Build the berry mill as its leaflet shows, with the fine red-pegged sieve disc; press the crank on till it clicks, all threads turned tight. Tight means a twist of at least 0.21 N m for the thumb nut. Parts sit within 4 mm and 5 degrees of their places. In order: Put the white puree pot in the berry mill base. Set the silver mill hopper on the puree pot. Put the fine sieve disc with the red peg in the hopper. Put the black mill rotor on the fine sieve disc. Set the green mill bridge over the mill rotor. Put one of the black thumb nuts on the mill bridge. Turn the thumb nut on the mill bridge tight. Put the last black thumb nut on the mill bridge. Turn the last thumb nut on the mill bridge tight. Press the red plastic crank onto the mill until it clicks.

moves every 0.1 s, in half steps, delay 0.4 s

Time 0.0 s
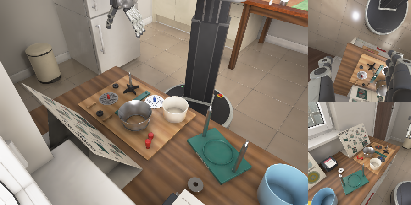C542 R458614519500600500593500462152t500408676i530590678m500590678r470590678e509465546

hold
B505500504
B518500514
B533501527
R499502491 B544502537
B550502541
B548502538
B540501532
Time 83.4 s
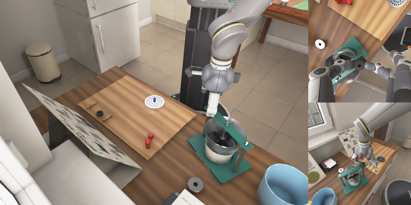C542 R547632393500600500541500591024t500475657i530595676m500522660r470594676e608508447

R501498498499496502500t500505498m500491496
R501498498500492500500t500502499m500497499
R500498500500482500500t500499500m500501500
R500500500500470500500t500498500m500502500
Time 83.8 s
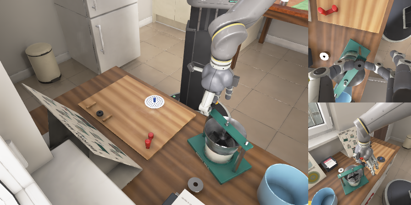C542 R547632393501600500555500583024t500475657i530595676m500522660r470594676e609509447

R500500500502442501500t500496500m500502500e486482498
R500500500502414501500m500502500
R499500502500402500500i500504498r500504498
R497500501500402500500i500510495m500502500r500510495
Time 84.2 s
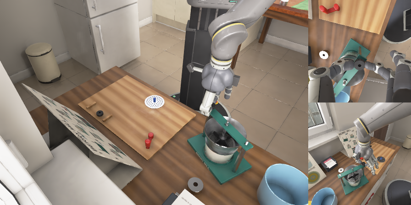C542 R547632392500600500547500588027t500474658i530595676m500524660r470594676e608507447

R500500500500404500500i500514492r500515492
R500498500500402500500i500516491r500518490
R500498500500402500500i500515490r500517489
R500500500500404500500i500512491r500514490
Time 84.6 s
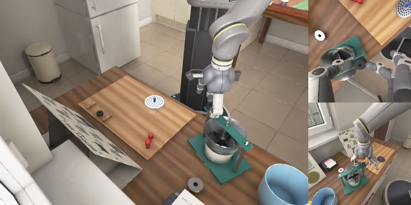C542 R547632392500600500484500599032t500471657i530597675m500526660r470596675e601500446

R500500500500404500500i500511492r500510492
R499498502501404498500e458476502
R499498502501404498500i500505496r500504497
R499500502500402500500
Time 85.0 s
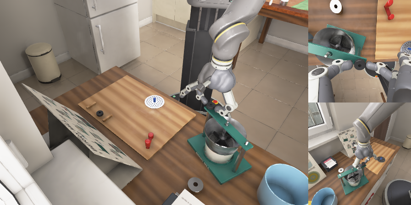C542 R547632392499600500421500561034t500470658i530615665m500528660r470616664e592493446

R500500500500402500500
R500500500500404500500
R498500499500404500500
R499500502500404500500
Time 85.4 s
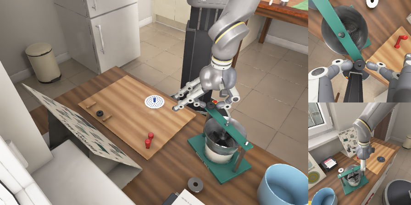C542 R547632392500600500401500489034t500470658i530624658m500528660r470625657e582487447

R500498500500404500500
R500500500502412501500
R500500500501446498500
R500500500501482498500
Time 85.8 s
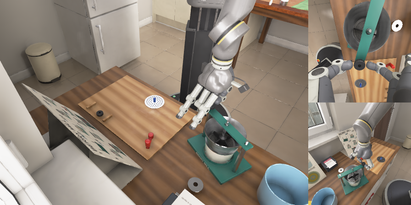C542 R546632392500600500436499424034t500470658i530624657m500528660r470625657e571484448

hold
hold
R500500500500506500500t500505500m500495500
R500500500500508500500
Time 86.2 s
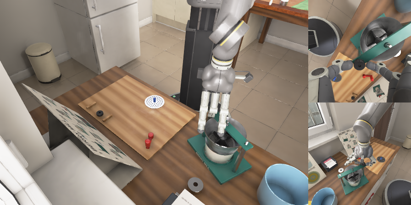C542 R547632392500600500483500401034t500470658i530625657m500528660r470625657e565483448

R500500500500508500500m500495500
R500500500500508500500t500498500m500495500
R500500500500518500500t500500499i500499501m500496498r500499501
R500500500500536500500t500503498i500493506m500492496r500495504
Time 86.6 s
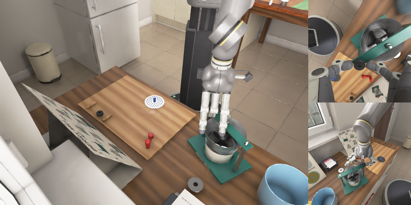C542 R547632392500600500481500402030t500472658i530625657m500526660r470625657e566483448

R499500502500562500500t500507497m500489494r500492507
R499500502500584500500i500492506r500492506
R501500503500594500500t500507497i500492506m500489495r500492506
R502498501500596500500i500492506r500492506e553514498
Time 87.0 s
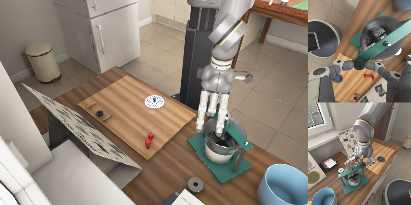C542 R547632392500600500469500405027t500472658i530624657m500523660r470625657e568483448

R502498501500596500500i500492505r500492505
R500500500499594502500i500492505m500488495r500492505
R500498500499594502500t500506498i500492505r500492505
R502498501500596500500i500492505r500492505
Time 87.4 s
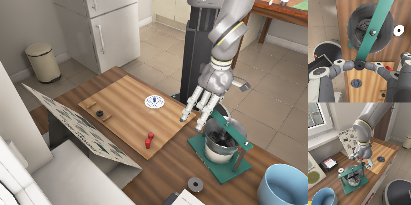C542 R546632392500600500413500451024t500474657i530613666m500522660r470614666e577486447

R502500501500596500500i500492505r500492504
R502500501500594500500
R502498501500594500500
R500500500500596500500r500496502
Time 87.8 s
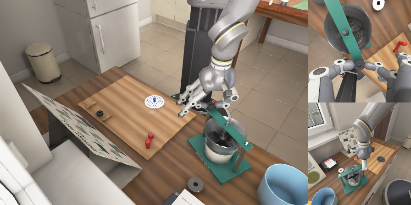C542 R546632392500600500403500524024t500474657i530604672m500522660r470604672e587491446

R500500500499596502500
R501498498499594502500
R501500498500594500500
R501500498500594500500e540542501
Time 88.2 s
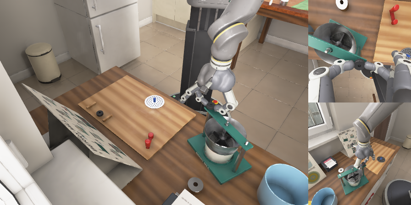C542 R546632393501600500445500583024t500474657i530598675m500522660r470598675e596497446

R501498498500596500500
R501498498500588500500
R501500498500554500500
hold
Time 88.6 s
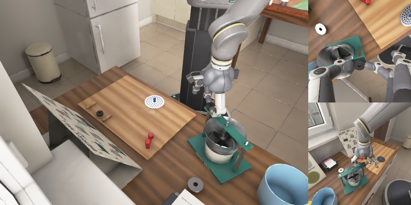C542 R546632393500600500506500600024t500475657i530598675m500522660r470595676e606505446

hold
hold
R500500500500500500500
hold
